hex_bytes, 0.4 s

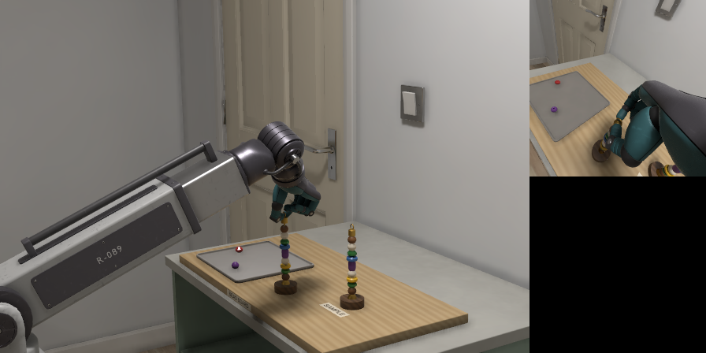R 27 443 1570, -27 94 22, 62 0 78, 0, tips 18 35 104, 19 58 104, 7 33 77, -8 30 70, -18 31 62. Base. Camera 615, -1 22 98, 100 3 0

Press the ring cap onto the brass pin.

7F2801828800800800FEE8008008008008008008008008008008008008027FB800800800800
